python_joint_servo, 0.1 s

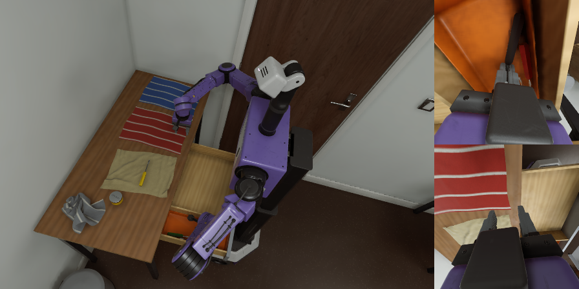R joints 67 50 102 118 38 112 -65, 422 -153 258, 0 -1 -100, -100 -8 0, 48. L joints 78 61 24 128 -146 -53 -92, 174 278 20, 0 0 -100, 48 88 0, 7. Torso joints 845. Base. Camera 215 655 1365, 1 -58 -82, -97 -21 14
right.servo_j([1.175, 0.869, 1.774, 2.067, 0.656, 1.963, -1.128])
right.gripper.move(0.048)
left.servo_j([1.370, 1.064, 0.426, 2.232, -2.540, -0.925, -1.607])
left.gripper.move(0.007)
torso.move(0.845)
base.move(0.000, 0.000, 0.000)

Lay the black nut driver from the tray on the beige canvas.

left.gripper.move(0.004)
